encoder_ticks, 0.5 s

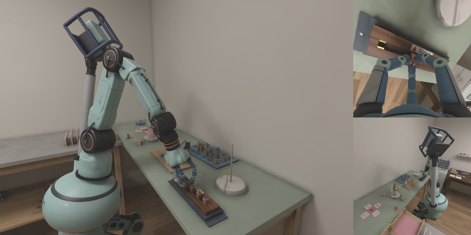R joints 57 5 130 41 24 2, 246 -341 57, 27 -21 -94, -6 -98 20, 14, tips 0 -13 145, 14 8 146, -14 7 146. Torso joints 135. Base. Camera -83 -887 458, 46 86 -22, 88 -47 -2
2697,2107,3522,2509,2326,2066,14,0,-13,145,14,8,146,-14,7,146,135,0,0,2048

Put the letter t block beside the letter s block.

2613,2162,3411,2091,2415,2489,0,0,-12,145,8,6,144,-9,5,144,135,0,0,2048
